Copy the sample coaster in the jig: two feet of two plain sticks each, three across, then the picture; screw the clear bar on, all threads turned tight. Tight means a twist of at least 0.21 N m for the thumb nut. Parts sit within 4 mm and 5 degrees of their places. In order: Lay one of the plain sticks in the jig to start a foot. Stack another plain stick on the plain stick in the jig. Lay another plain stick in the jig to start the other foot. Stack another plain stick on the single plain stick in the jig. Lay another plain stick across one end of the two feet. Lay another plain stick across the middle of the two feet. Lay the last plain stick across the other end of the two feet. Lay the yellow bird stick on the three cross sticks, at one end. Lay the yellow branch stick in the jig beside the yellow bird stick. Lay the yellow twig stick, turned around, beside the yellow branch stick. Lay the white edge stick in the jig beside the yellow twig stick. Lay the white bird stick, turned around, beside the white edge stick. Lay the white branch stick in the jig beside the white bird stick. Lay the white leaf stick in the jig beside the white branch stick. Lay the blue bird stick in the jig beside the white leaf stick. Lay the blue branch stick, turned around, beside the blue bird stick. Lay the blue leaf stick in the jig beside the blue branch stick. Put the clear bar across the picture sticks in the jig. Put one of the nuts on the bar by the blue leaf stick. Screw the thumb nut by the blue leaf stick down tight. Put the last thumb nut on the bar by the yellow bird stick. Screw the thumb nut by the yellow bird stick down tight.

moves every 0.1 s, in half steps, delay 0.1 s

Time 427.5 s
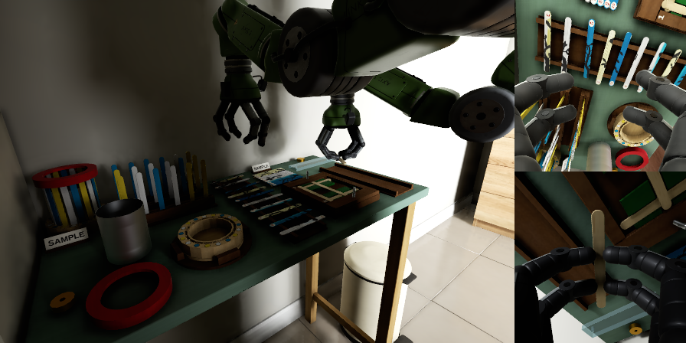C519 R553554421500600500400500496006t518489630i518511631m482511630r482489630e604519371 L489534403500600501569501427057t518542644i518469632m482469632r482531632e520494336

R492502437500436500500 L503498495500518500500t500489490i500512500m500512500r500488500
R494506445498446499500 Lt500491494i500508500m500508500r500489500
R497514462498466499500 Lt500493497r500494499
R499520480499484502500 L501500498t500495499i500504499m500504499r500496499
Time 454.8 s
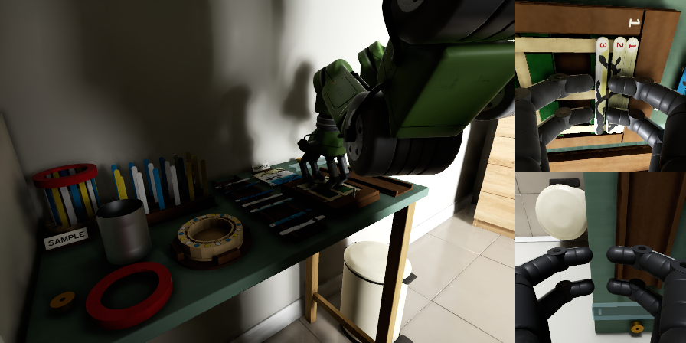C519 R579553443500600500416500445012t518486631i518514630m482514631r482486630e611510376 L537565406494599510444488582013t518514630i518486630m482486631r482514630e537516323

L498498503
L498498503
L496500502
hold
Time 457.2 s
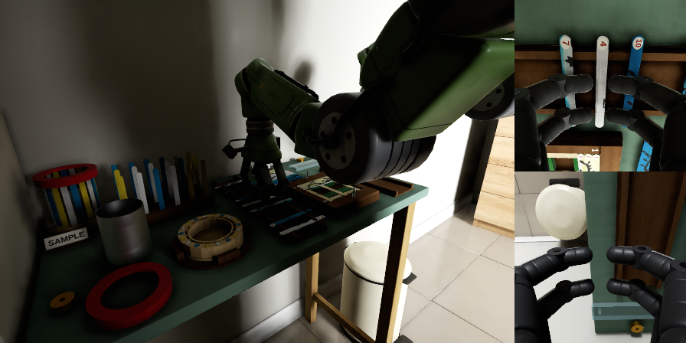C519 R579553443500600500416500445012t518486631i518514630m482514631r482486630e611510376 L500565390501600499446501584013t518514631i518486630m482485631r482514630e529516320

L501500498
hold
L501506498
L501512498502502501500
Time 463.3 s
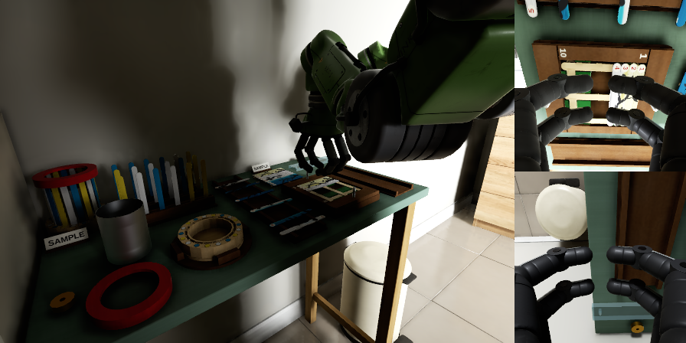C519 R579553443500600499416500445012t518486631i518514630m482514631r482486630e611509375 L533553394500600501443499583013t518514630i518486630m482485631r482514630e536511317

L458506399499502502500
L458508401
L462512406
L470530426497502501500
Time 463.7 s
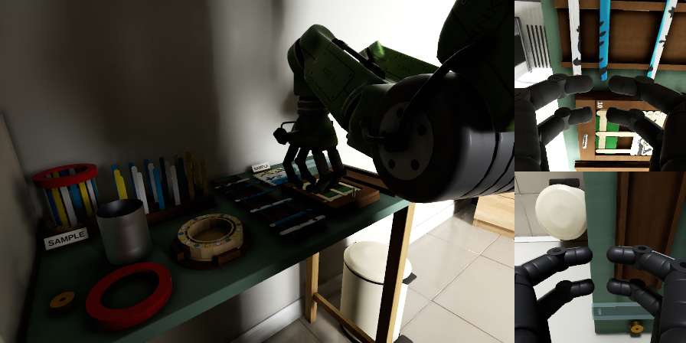C519 R579553443500600500416500445012t518486631i518514630m482514631r482486630e611509376 L523554371500600501445499583013t518514630i518486630m482485631r482514630e537513298

L481548450
L490550476
L496538492
hold
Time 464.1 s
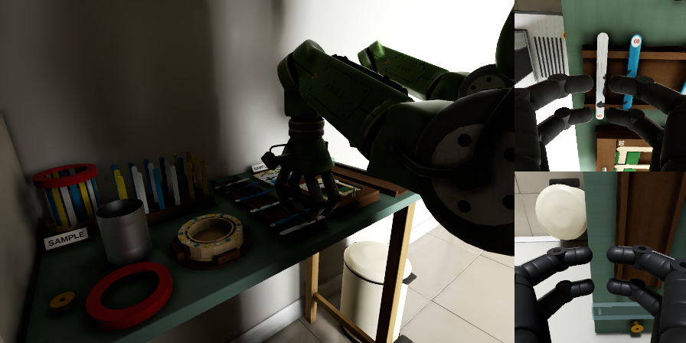C519 R579553443500600500416500445012t518486631i518514630m482514631r482486630e611509376 L519561360500600500445500584013t518514630i518486630m482485631r482514630e541515288

L501506498
hold
hold
L501506498
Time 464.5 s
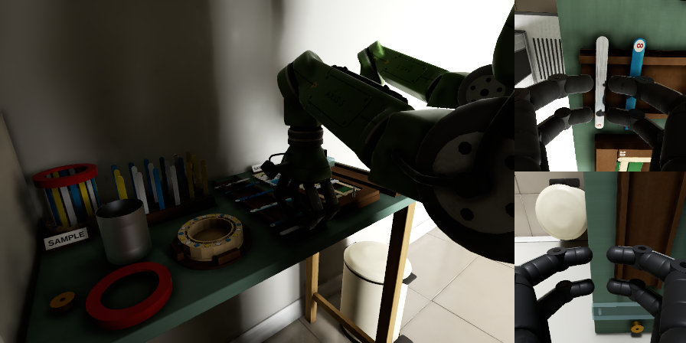C519 R579553443500600500416500445012t518486631i518514630m482514631r482486630e611509376 L518565360500600500445500584013t518514630i518486630m482485631r482514630e541516288

L501512498
L501516498
L500514500t500497500i500502500m500503500r500497500
Lt500495500i500504500m500505500r500495500
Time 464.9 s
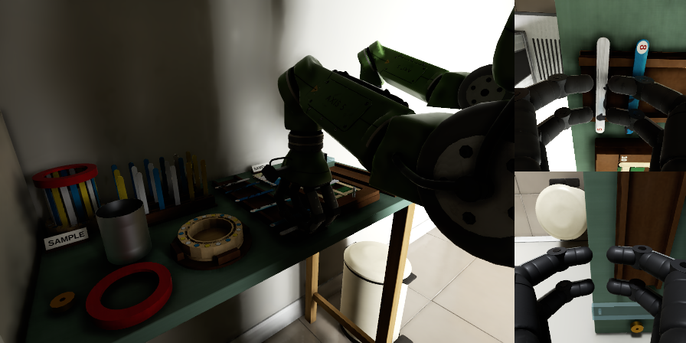C519 R579553443500600500416500445012t518486631i518514630m482514631r482486630e611509376 L518567360500600500445500584013t518514630i518486630m482485631r482514630e541516288

Lt500495500i500504500m500505500
Lt500496500i500504500m500505500r500495500
Lt500501500i500501500m500502499r500499499
Lt500499498i500504497m500505497r500496497
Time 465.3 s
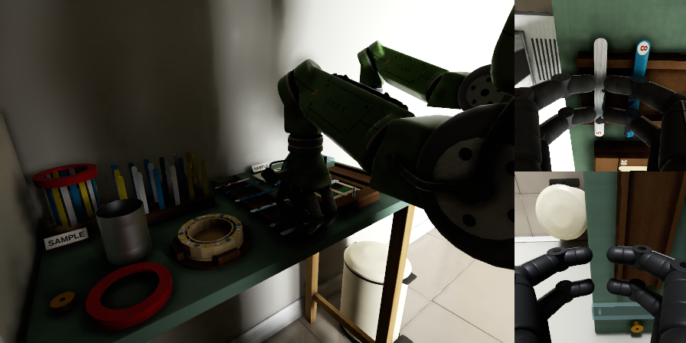C519 R579553443500600500416500445012t518486631i518514630m482514631r482486630e611509376 L518568360500600500445500584006t518510630i518488630m482489631r482511631e541517288

L501498498i500505497r500495497
L501482498
L501460498i500503499
L503438502500490500500i500503498e495486514
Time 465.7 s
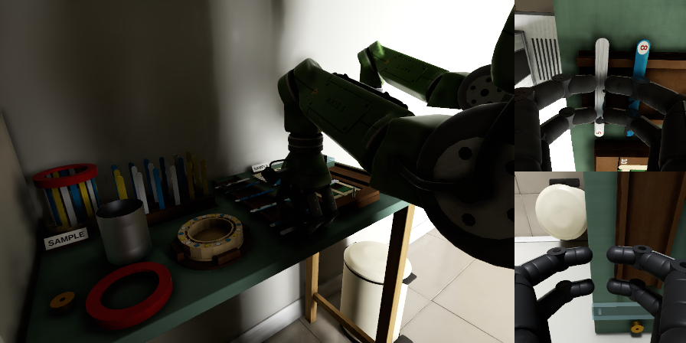C519 R579553443500600500416500445012t518486631i518514630m482514631r482486630e611509376 L518567360500600500445500584006t518511630i518489630m482489630r482511630e541516288

L506430509500474500500e491484520
L511450520499454497500
R501500498 L516480526498440496500
L519498530497432498500
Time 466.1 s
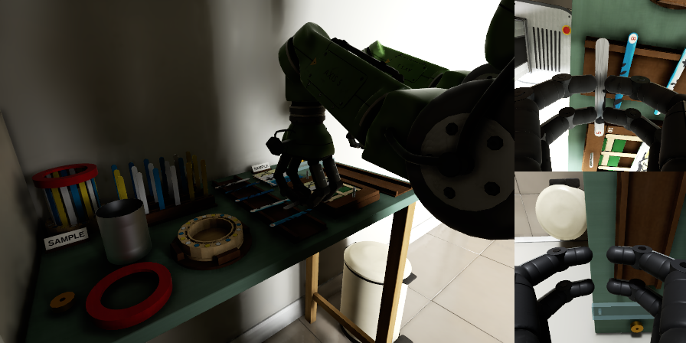C519 R579553443500600500416500445012t518486631i518514630m482514631r482486630e611509375 L519555362500600500432500573006t518511630i518489630m482489630r482511631e540513291

L519498530498428499500
L517498528499428497500r500495497
L518498527499428497500
L517498528501430498500
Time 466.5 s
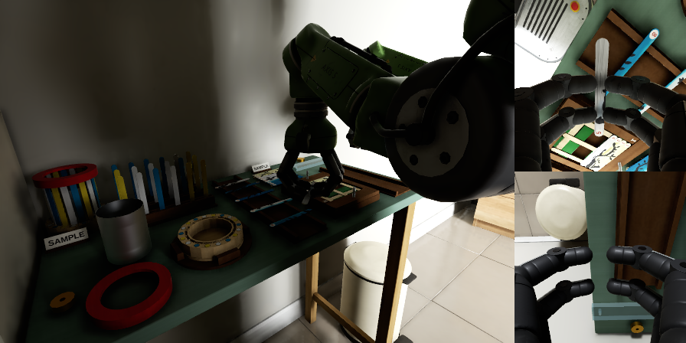C519 R579553443500600500416500445012t518486631i518514630m482514631r482486630e611509375 L523554369502600499405502531006t518511630i518489630m482489630r482511631e538510296

L517498528502430497500
L519498530502428497500
L517498528502428497500
L518498527502430497500
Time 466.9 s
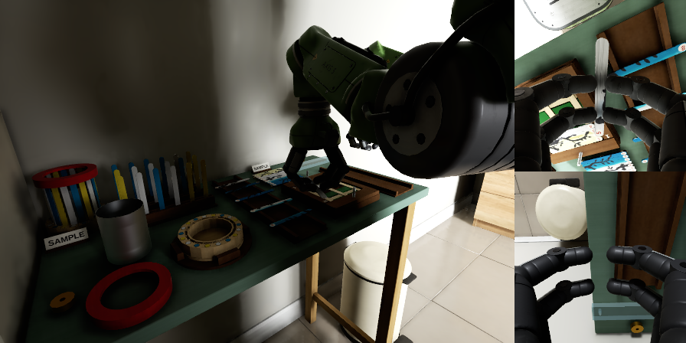C519 R579553443500600500416500445012t518486631i518514630m482514631r482486630e611509375 L527554375504600501402504481006t518511630i518489630m482489630r482511630e537507300

L518498527502430497500
L520498528502430497500
L517498528501428498500e499498516
L517498528503428499500
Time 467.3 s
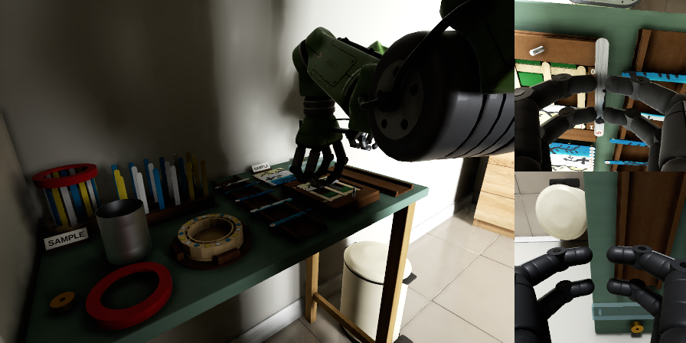C519 R579553443500600500416500445012t518486631i518514630m482514631r482486630e611509375 L530554381505600504424506436006t518511630i518489630m482489630r482511630e536505303

L517498528504430498500
L520498528504430498500
L520498528504430498500
L520498528503430499500
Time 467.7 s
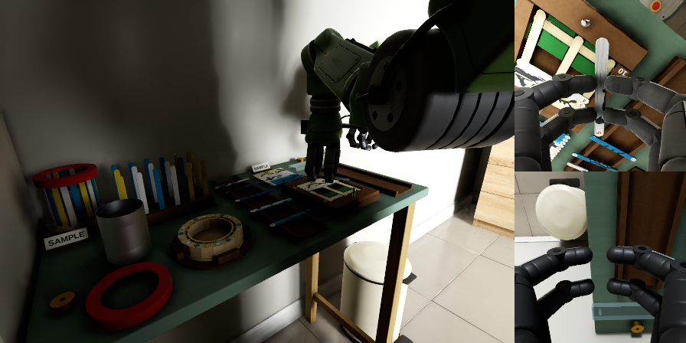C519 R579553443500600500416500445012t518486631i518514630m482514631r482486630e611509375 L533554387503600507459508409006t518511630i518489630m482489630r482511630e536504307

L519498530504428501500
L517498528504428501500
L517498528504430501500
L516498526503436499500
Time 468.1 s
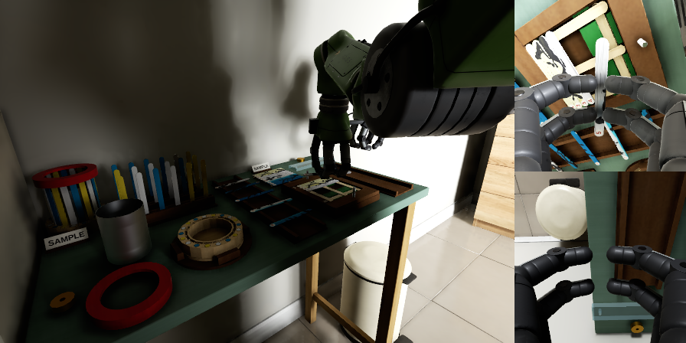C519 R579553443500600500416500445012t518486631i518514630m482514631r482486630e611509375 L538554394498599510515511402006t518511630i518489630m482489630r482511630e537502311

L515504520503444499500
L510514514502462501500
L505522506502480501500
L502516501
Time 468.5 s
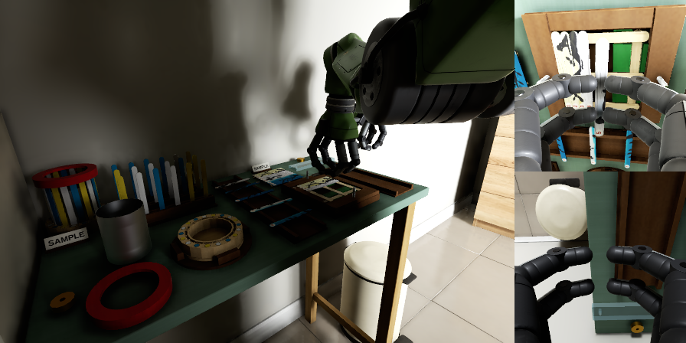C519 R580553443500600500416500445012t518486631i518514630m482514631r482486630e611509375 L540555399494599510551512415006t518511630i518489630m482489630r482511630e538500316

hold
hold
hold
hold
L498516503500498500500
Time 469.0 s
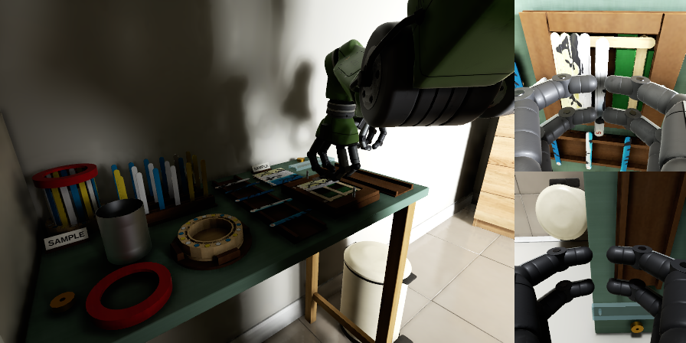C519 R580553443500600500416500445012t518486631i518514630m482514631r482486630e611509375 L541557399493599510554512417006t518511630i518489630m482489630r482511630e538501316

L495530507
L495532507500498500500
L497524505e499514504
L499520502e499514502
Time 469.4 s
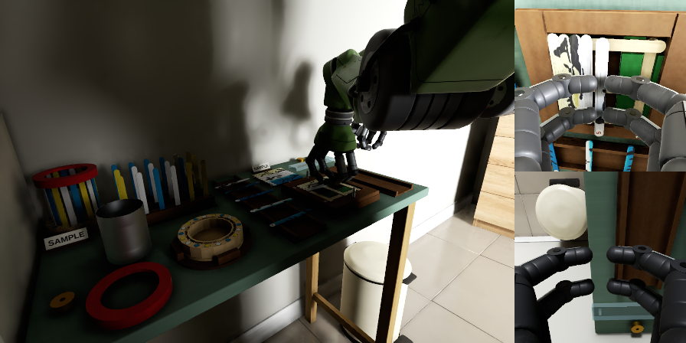C519 R580553443500600500416500445012t518486631i518514630m482514631r482486630e611509375 L540562401493599510555512417006t518511630i518489630m482489630r482511630e538502318

L498516499t500499500i500502500m500503498r500496498
Li500501500m500501499r500499499
L501504498t500501500i500499500m500499500r500501500
L501500498t500502500i500498500r500502500
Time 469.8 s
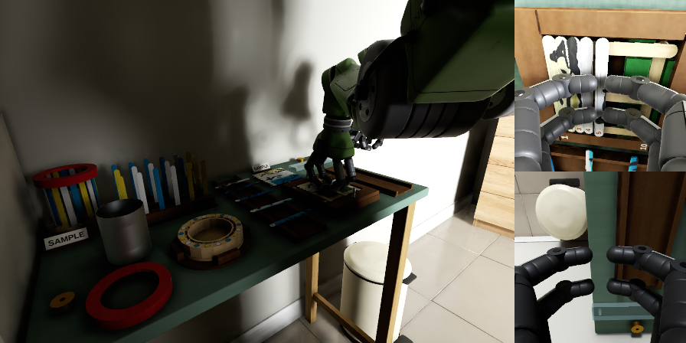C519 R580553443500600500416500445012t518486631i518514630m482514631r482486630e611510375 L540565401493599510555512417006t518511630i518489630m482489630r482511630e538504318

L501500498500498500500t500503500i500497500m500498500r500503500
Li500498500m500497500
Lr500502500
L499498497i500499500
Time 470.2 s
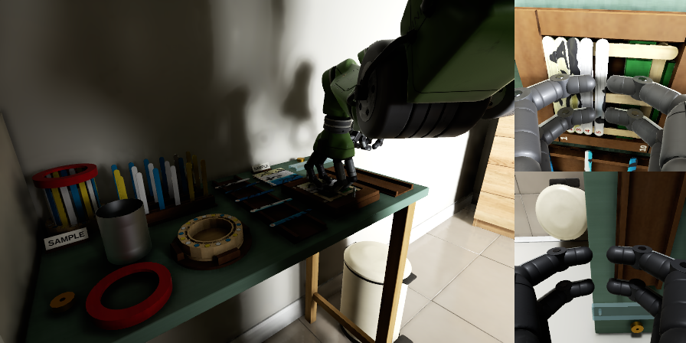C519 R580553443500600500416500445012t518486631i518514630m482514631r482486630e611510375 L540566401493599510556512418011t518514630i518487630m482487630r482513630e538504318

hold
L497498501
L498500503
L497500505
L495500504
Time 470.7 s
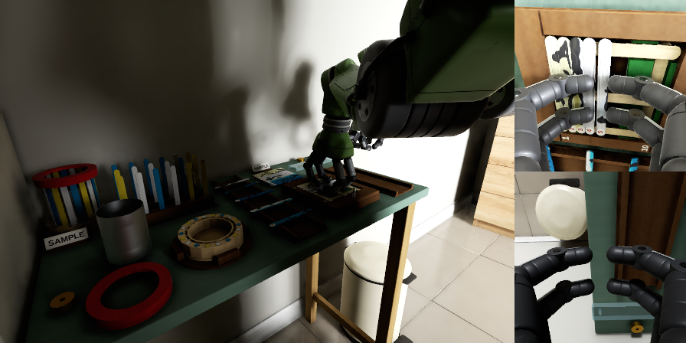C519 R580553443500600500416500445012t518486631i518514630m482514631r482486630e611510375 L539566402493599510555512418012t518514630i518486630m482486630r482514630e538504318

hold
Li500499501
L502496497t500500501m500499501
L503490495
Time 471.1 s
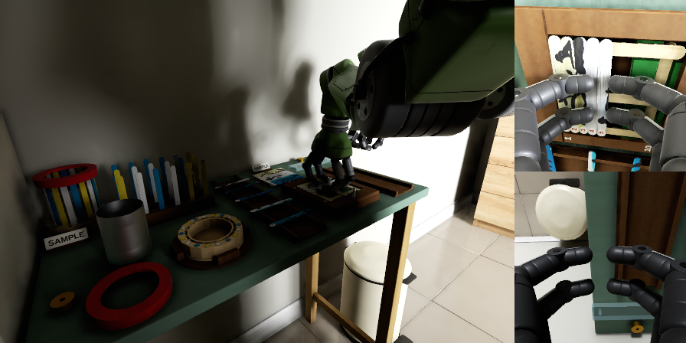C519 R580553443500600500416500445012t518486631i518514630m482514631r482486630e611510375 L539566402493599510555512418012t518514630i518486630m482486630r482514631e538504319

L502474497497500498500
L499458497492500494500
L489444502487500491500
L477442506485500490500
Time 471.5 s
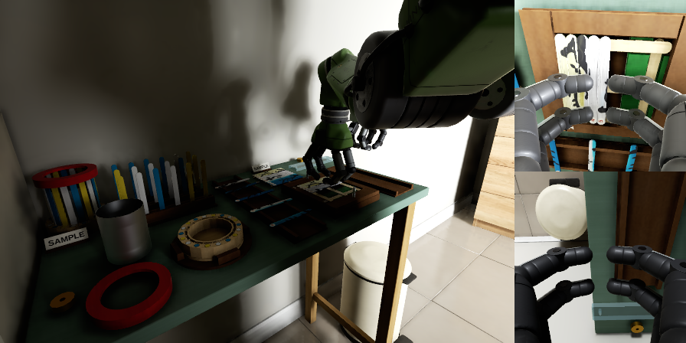C519 R580553443500600500416500445012t518486631i518514630m482514631r482486630e611510375 L539559402495600506556508417013t518514631i518486631m482486631r482514631e538502320

L452460513490500493500
L427484518495498497500
L408500522
L397502527
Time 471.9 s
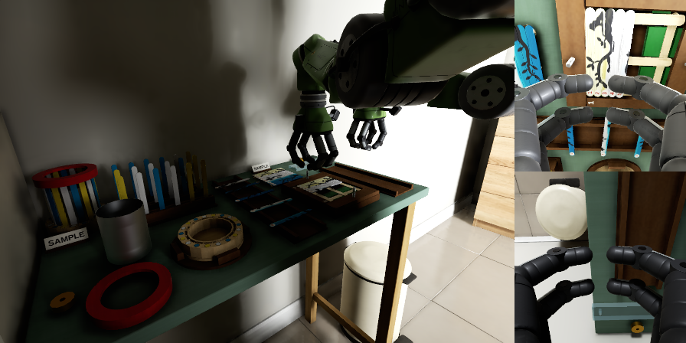C519 R580553443500600500416500445012t518486631i518514630m482514631r482486630e611510375 L528553405500600500556500417013t518514631i518486631m482485631r482514631e535497327

L392504528
L392504528502498501500
L393504526
L392502528502498501500
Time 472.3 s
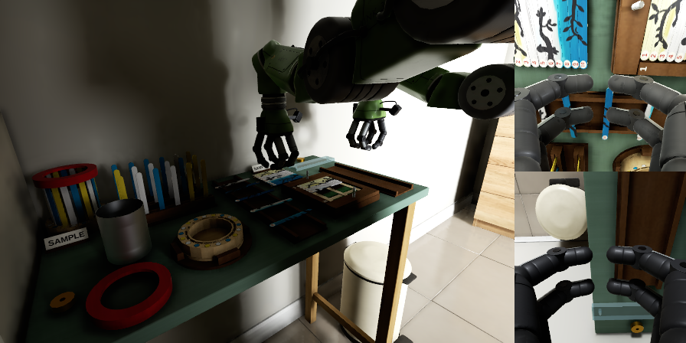C519 R579553443500600500416500445012t518486631i518514630m482514631r482486630e611510375 L506554411501600500557499418013t518514631i518486631m482485631r482514631e528496336

L393502526
L400506526502498501500
L422526519
L448546513502498504500
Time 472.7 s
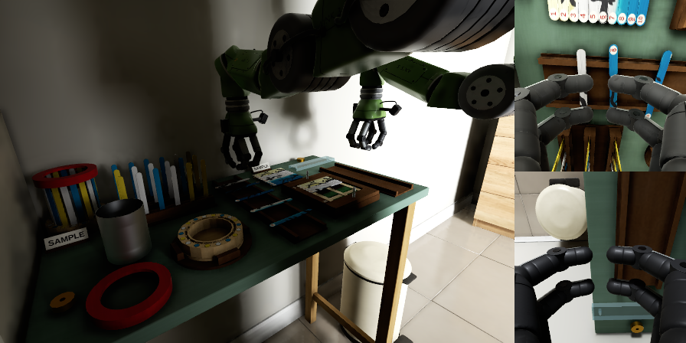C519 R579553443500600500416500445012t518486631i518514630m482514631r482486630e611510375 L484555417501600499558499419013t518514631i518486631m482485631r482514631e517493346

L475548505
L493536503
L501520498
hold
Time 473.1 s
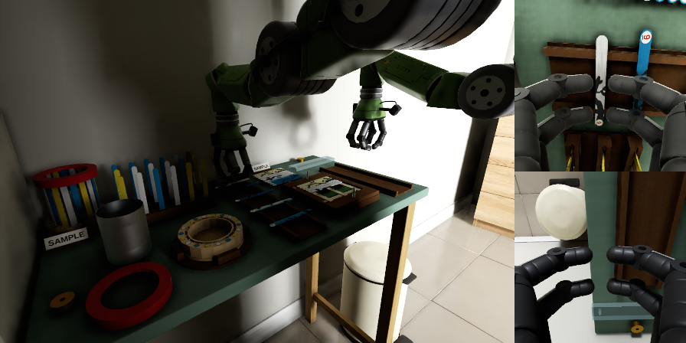C519 R579553443500600500416500445012t518486631i518514630m482514631r482486630e611510375 L479564419500600500559500419013t518514631i518486631m482485631r482514631e513494349

hold
L501498498500500500500
hold
L501500498
L501506498
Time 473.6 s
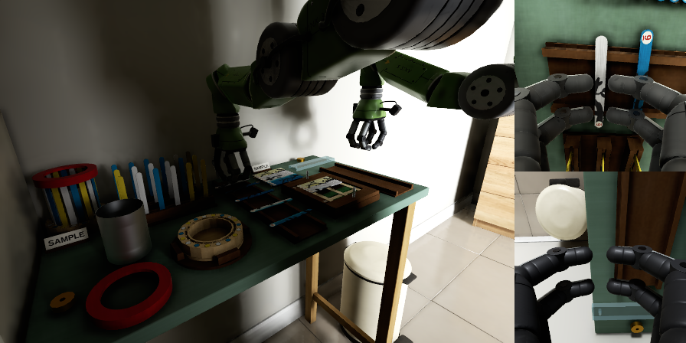C519 R579553443500600500416500445012t518486631i518514630m482514631r482486630e611510375 L479565418500600500559500419013t518514631i518486631m482485631r482514631e513495349

L501512498
L501514498
L501510498
L501506498
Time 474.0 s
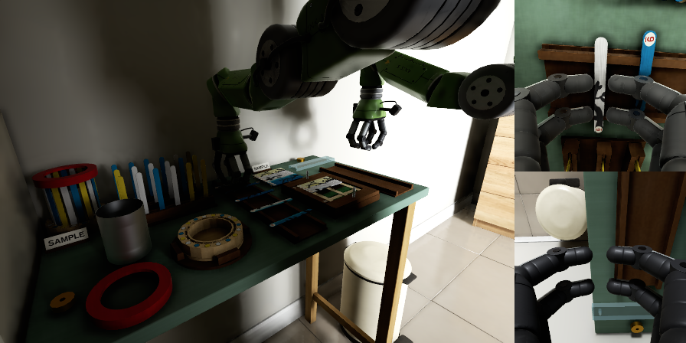C519 R579553443500600500416500445012t518486631i518514630m482514631r482486630e611510375 L479567418500600500559500419013t518514631i518486631m482485631r482514631e513495349

hold
hold
Lt500497500i500503500m500503500r500497500
Lt500495500i500505500m500505500r500495500
Lt500495500i500505500m500505500
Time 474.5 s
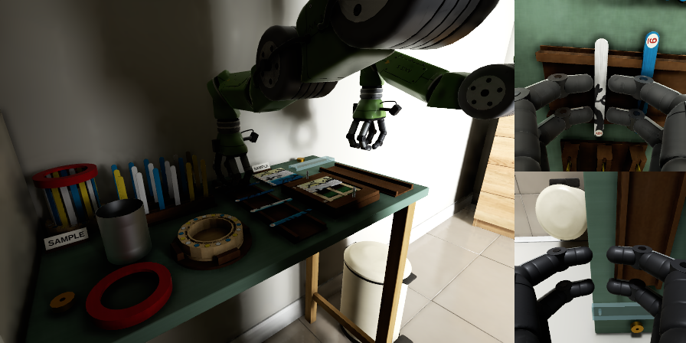C519 R579553443500600500416500445012t518486631i518514630m482514631r482486630e611510375 L479568419500600500559500419013t518514631i518486631m482485631r482514631e513495349

Lt500496500i500505500m500505500r500495500
Lt500500499i500502499m500502499r500498499
Lt500498498i500505497m500505497r500495497
L499498497t500498497i500506496m500506496r500495496
